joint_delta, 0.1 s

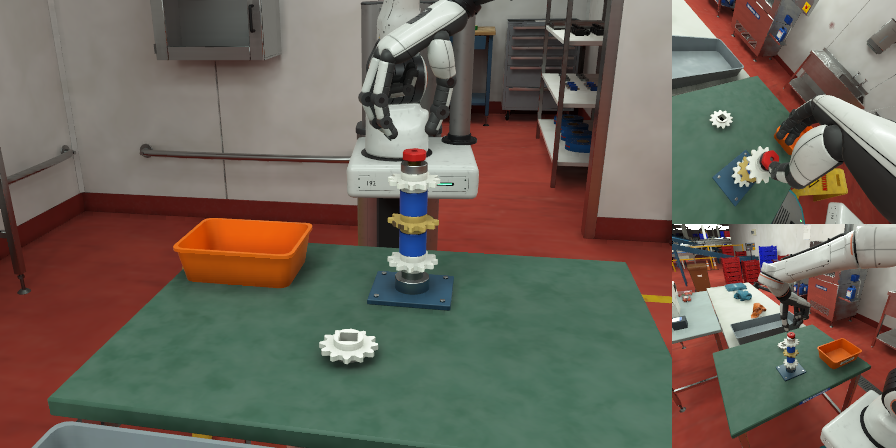R joints -20 6 103 -66 93 78, 562 35 298, 0 0 -100, 24 -97 0, 46, tips 22 33 176, 34 100 178, 9 100 178, -14 57 94, -31 55 85. Torso joints 577. Base. Camera 1603 39 517, -93 -11 -35, -11 99 -2

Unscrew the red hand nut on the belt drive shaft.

R500502498499504503501t500499500i500500500m500499500r500500500l500500500 B500500500
